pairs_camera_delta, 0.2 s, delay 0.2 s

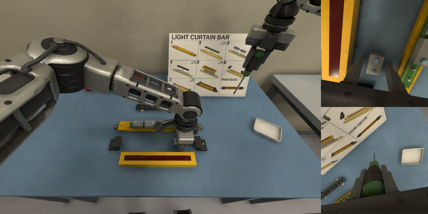R 341 -156 462, 0 66 75, 89 34 -29, 29. L 77 134 484, 0 66 75, 0 -75 66, 46. Base. Head -2 49. Camera 471, 0 -66 -75

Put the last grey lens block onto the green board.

R: position x=+0 y=+0 z=+0 grip=-10 | L: position x=+0 y=+2 z=+3 rotation rx=+0.1 ry=-0.2 rz=+0.2 | base forward=+0 left=+0 turn_left=+0.0
